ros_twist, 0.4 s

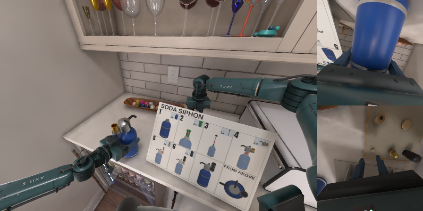R 519 -335 132, -2 -6 -100, -26 -96 6, 34. L 490 38 106, 69 -70 -21, 71 70 0, 90. Base. Camera 115 -21 527, 81 -19 -56, -23 -97 0

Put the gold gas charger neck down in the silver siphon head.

right_twist: {linear: {x: -0.138, y: -0.178, z: -0.016}, angular: {x: 0.13, y: -0.06, z: -0.10}}
right_gripper: {position: 0.034}
left_twist: {linear: {x: 0.000, y: 0.000, z: 0.000}, angular: {x: 0.00, y: 0.00, z: 0.00}}
left_gripper: {position: 0.075}
cmd_vel: {linear: {x: 0.000, y: 0.000}, angular: {z: 0.000}}
